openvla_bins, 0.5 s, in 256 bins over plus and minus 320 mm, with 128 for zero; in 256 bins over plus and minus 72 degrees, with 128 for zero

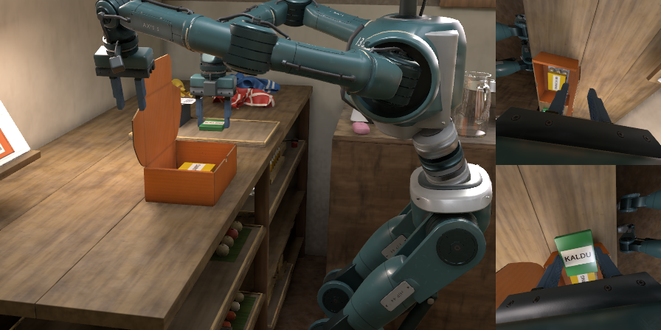R -88 -109 1798, -1 95 30, 99 6 -16, 59. L -244 -129 1466, 5 82 57, -98 -7 18, 36. Base. Camera 552, 1 -96 -30

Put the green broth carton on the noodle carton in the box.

114 147 82 128 130 129 113 128 128 128 128 128 128 84 128 128 128
